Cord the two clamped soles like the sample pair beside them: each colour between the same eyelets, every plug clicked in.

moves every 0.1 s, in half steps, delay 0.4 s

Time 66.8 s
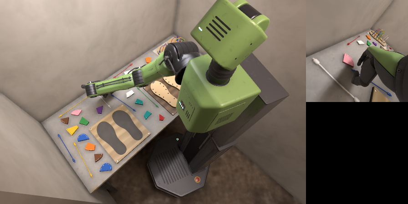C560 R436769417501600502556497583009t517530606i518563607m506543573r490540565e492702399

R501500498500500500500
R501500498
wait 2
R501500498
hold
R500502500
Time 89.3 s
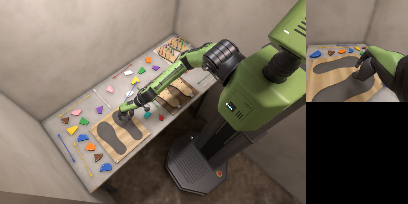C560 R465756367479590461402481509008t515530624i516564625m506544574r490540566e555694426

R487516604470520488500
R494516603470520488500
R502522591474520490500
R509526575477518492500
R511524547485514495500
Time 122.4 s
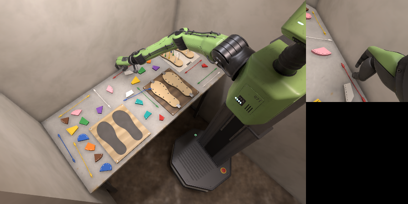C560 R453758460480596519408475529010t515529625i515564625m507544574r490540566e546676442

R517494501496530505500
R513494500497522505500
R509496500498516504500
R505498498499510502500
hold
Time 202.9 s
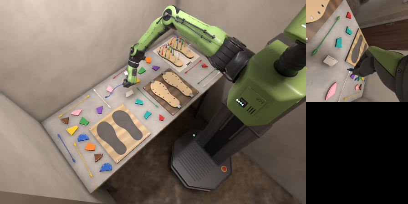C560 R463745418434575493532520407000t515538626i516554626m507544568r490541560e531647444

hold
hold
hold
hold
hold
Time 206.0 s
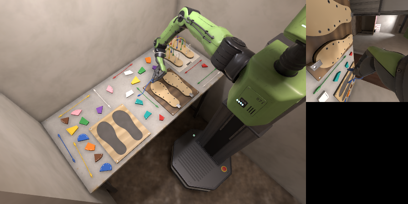C560 R509746429439557445571509430000t516539625i516554626m507544567r490541560e550653451

hold
hold
hold
hold
hold
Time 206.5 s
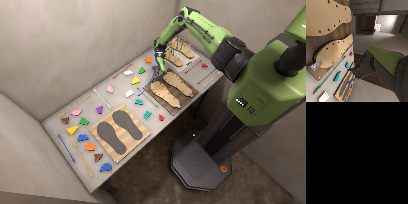C560 R509746429439557445571509430000t516539625i516554626m507544568r490541560e550653451

hold
R501500498501496507500
R503502499501492516500
R504502502502490523500
R504502502503488528500
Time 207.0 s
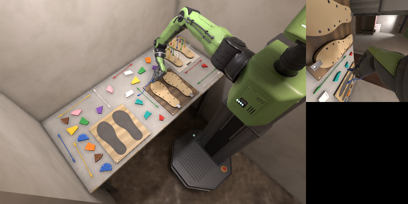C560 R509746429439557445571509430000t516539625i516554626m507544568r490541560e550653451

R504502502503488526500
R502502501503490521500
R502502501502494514500
R501502498501498507500
R501500498
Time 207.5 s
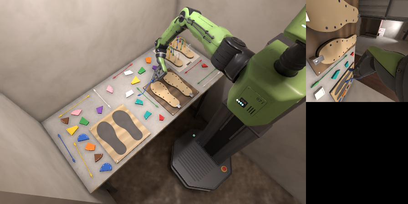C560 R509746429434546440574523437000t516539625i516554626m507544568r490541560e552654451

hold
hold
hold
hold
hold
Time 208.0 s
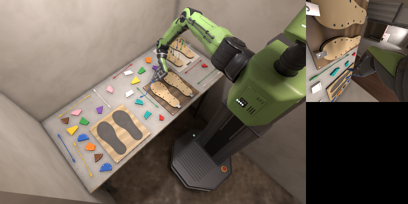C560 R509747429433541438574530440000t516539625i516554626m507544568r490541560e553654451

hold
hold
hold
hold
hold
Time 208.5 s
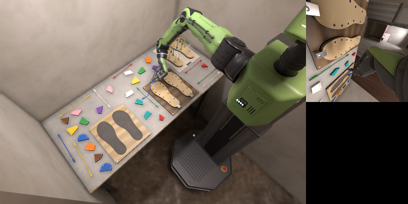C560 R509747429433541439574530440000t516539625i516554626m507544568r490541560e553654451

hold
hold
R499502502499506497500
R499508502496512489500
R499512502494520484500
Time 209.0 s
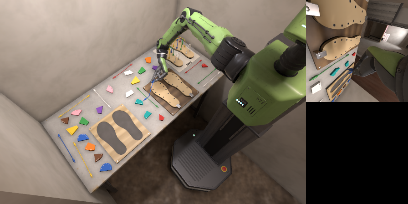C560 R509747429433541439574530440000t516539625i516554626m507544568r490541560e552654451

R497514501491524481500
R498516499490526478500
R499518497490526478500
R501518498489526477500
R500518496489526477500
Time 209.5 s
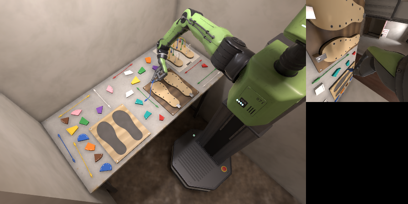C560 R509749429430545445569522431000t515539625i516554626m507544568r490541560e555657451

R501518494487526476500
R501520494488526479500
R503524495490524484500
R503528495493522490500
R502526496498516495500
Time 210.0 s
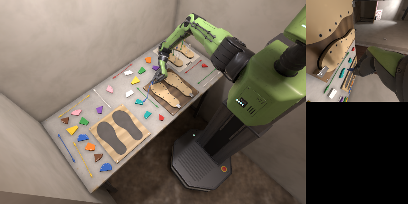C560 R509754429429555457553501415000t515539625i516554626m507544568r490541560e560664450

R501518498499512497500
R500510500500506500500
R501506498
hold
R500500500500500500500
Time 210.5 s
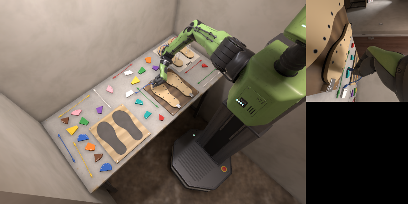C560 R509760428428561466535490407000t515539625i516554626m507544568r490541560e564670447

hold
hold
hold
hold
hold
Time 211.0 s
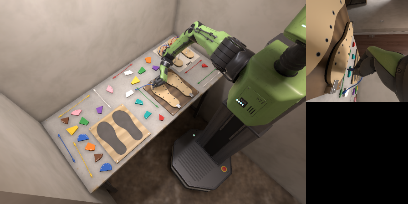C560 R509761428427560468533490406000t515539625i516554626m507544568r490541560e565671447

hold
hold
hold
hold
R501504498500502500500
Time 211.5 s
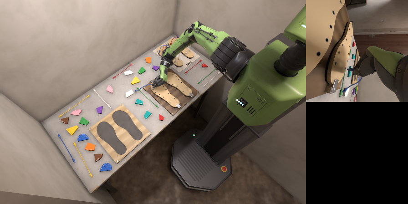C560 R509761428427560468533490406000t515539625i516554626m507544568r490541560e565671447

R501508498500504500500
R501508498500504500500
R501508498500504500500
R501508498500504500500
R501506498500504500500
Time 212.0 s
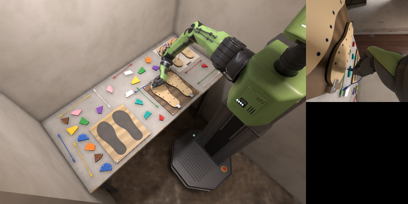C560 R509762428427560468533490406000t515539625i516554626m507544568r490541560e565672447

R500504500
R500504500500502500500
Ri501493498
Rt500511497i501492497
Rt500512497i501491497m500500499r500501499
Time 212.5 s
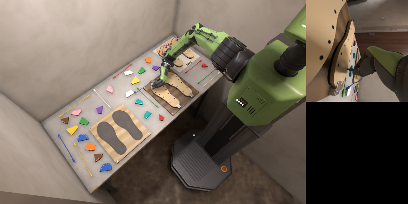C560 R509764428426560471529490405000t515539625i516554626m507544568r490541560e566673446

Ri502491497m500500498
hold
hold
Rt500511496
hold
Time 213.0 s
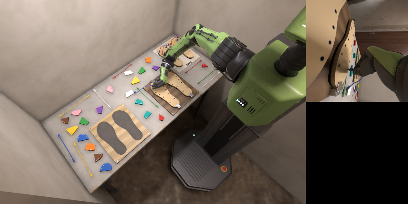C560 R509764428426560471529490405000t515540626i516555626m507544567r490542559e566674446

Rm500500501
R498500499502502490500
R496498498506502477500
R494496499510504469500
R494496499511504466500
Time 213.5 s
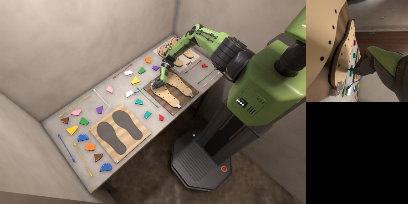C560 R509764428426560471529490405000t516540625i517555626m507544566r490542559e566674446

R496496498511508466500
R497498497510510465500
R497498497509514467500
R496498498508516468500
R496498500505518469500
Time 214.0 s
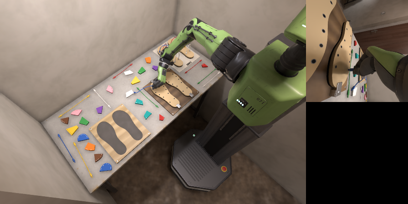C560 R508764428440577478524491403000t515540625i517555626m507544567r490542559e560663450

R496498500504520471500
R496498498504524471500
R496498498502526472500
R498498499501526474500
R497500501500526476500
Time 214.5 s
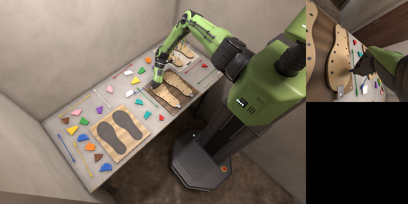C560 R508764428463592490508492401000t515540625i517555626m507544567r490542559e552656451

R497500501499522482500
R500502500500512491500
hold
R502502501500502500500
hold
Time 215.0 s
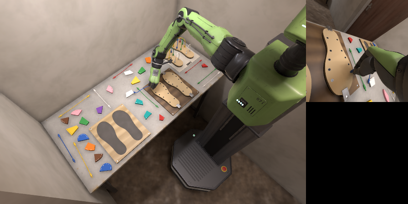C560 R508764428483599497483494402000t515540625i517555626m507544567r490542559e548653450

hold
R503502503
R502502505
R502502505500502500500
hold
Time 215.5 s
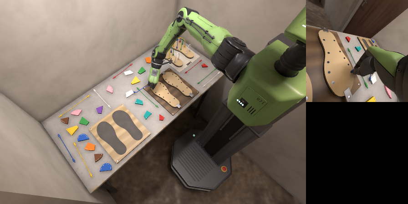C560 R508764428485599498480494402000t515540625i517555626m507544567r490542559e548653450

hold
hold
hold
R502504501502502501500
R504506502502504501500
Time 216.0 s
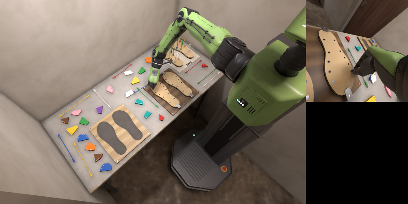C560 R508764428485599497479494402000t515540625i517555626m507544567r490542559e549653450

R504506502500504500500
hold
hold
hold
hold
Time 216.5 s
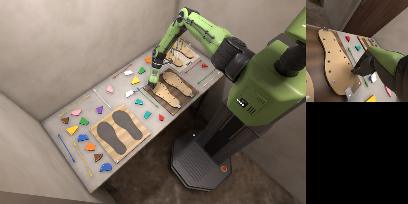C560 R508764428485599498478495403000t515540625i517555626m507544567r490542559e549654451

hold
R499506502500504500500
hold
R502506501501504498500
hold
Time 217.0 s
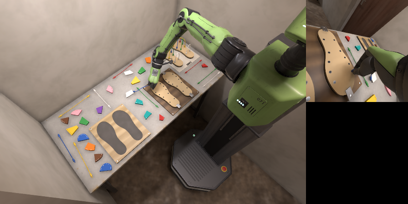C560 R508765428485599498477494403000t515540625i517555626m507544567r490542559e549654451

hold
R501504503502500501500
hold
hold
R501506503500502500500
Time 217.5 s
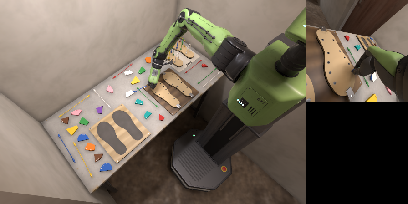C560 R508765428485599498475494403000t515540625i517555626m507544567r490542559e550655451

R501506503500504500500
R501506503
R501504503
hold
hold
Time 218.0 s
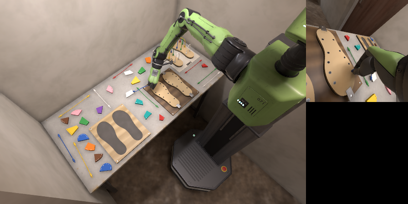C560 R508765428485599498474494404000t515540625i517555626m507544567r490542559e550655451

R501504503500502500500
hold
R500502500
R500498496501498498500t500510497
Rt500506498i500493498m500500502r500499502
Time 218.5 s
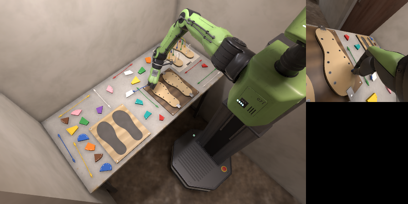C560 R508766428485599498473494404000t515540625i517556626m507544567r490542559e551655451

R501498498498498499500t500497499i499501499m500500505r500499505
Rt500492499i499506499m500500506r500499506
R500500500500500500500t500491499i499508499m500500506r500499505
R500500500i499507499m500500502
Rt500497500i500503500m499500502
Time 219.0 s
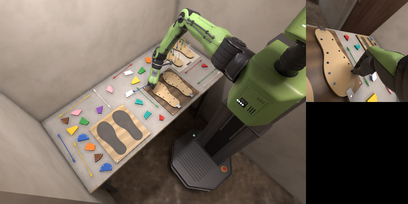C560 R507765428486599498473494404000t515540625i516555626m507544568r490542560e550655451

hold
hold
hold
R505498498498498499500
R510494498497496497500
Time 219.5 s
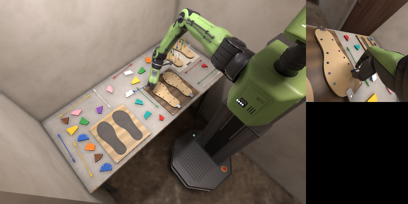C560 R507765428486599498473494404007t515531624i516563625m506544575r490540566e550655451

R520488496493494492500
R525480494487490490500
R524468496479488488500
R521460497475488488500
R516460499476490489500
R513466500480492491500
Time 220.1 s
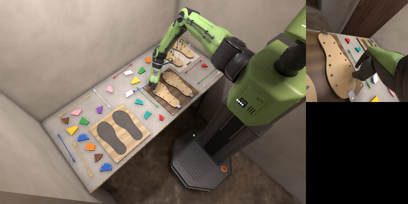C560 R511763427490599492478490403007t515531624i516563625m506544575r490540566e549653451

R509474500485496495500
R506484501490498498500
R503492499496498498500
hold
hold
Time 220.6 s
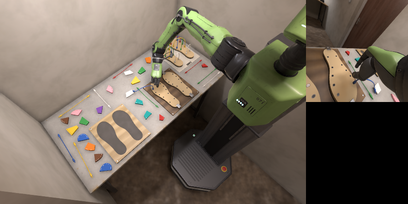C560 R515754426500596472484473405007t515531624i516563625m506544575r490540566e548652451

hold
R485506491503508499500t500499500i499501500
R464514479503518497500
R445520466503528497500
R435522459505534498500t500499500
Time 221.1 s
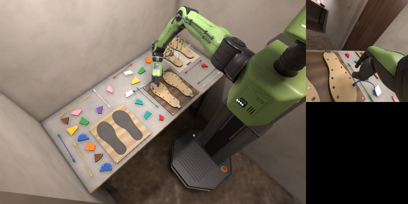C560 R516753426501596471485471405007t515531624i516563625m506544575r490540566e547652450

R431520455504536495500
R433516454503538497500
R438516454502538496500
R441512455501538498500
R446510455499538497500
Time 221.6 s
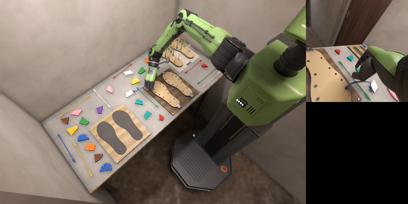C560 R502757417497597475460476411008t515530624i515563625m506544575r490540566e547656449

R450508455499538497500
R455506455499538497500
R458504457499538497500
R462504458499538497500
R467502463499536497500
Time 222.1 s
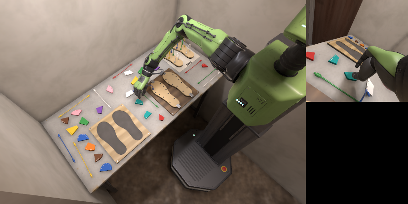C560 R486760405492597477432478430009t515530624i515563625m506544575r490540566e548663447

R469502466501536498500
R472502470501538498500
R475500473502538496500
R479500479502536496500
R480502486503536497500
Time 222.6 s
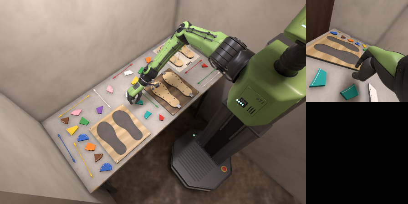C560 R476761395488597480412480458009t515530624i515563625m506544575r490540566e550671444

R478502490504538495500
R478502494504538495500
R478502499504538495500
R479502502505536494500
R480502504505536494500
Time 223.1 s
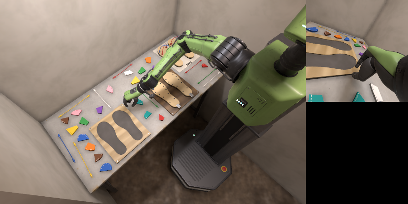C560 R470761390485598486402483491009t515530624i515563625m506544575r490540566e552681438

R478504505505536494500
R478504505503536493500
R479502503503536493500
R479502503502536490500
R479502502502538490500
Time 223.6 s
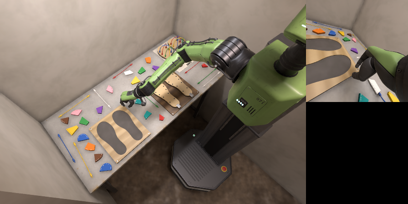C560 R465762391487599495404489524009t515530624i515563625m506544575r490540566e551690429

R480500500500536491500
R479498497500536491500
R479498493499536488500
R481496489499536488500
R483494485497536488500
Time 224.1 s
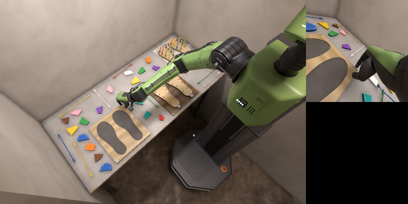C560 R460763392495600500416496555009t515530624i515563625m506544575r490540566e545698417

R482490481497534488500
R482486476496534489500
R486486478496528489500
R490488480497522492500
R493490486498516495500
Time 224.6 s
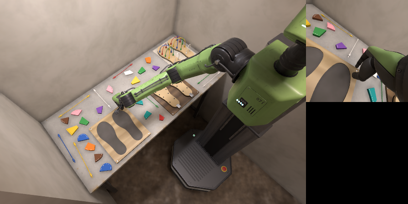C560 R455762388505600498439505579009t515530624i515563625m506544575r490540566e535701402

R497494492500510496500
hold
hold
R500500500500500500500
hold
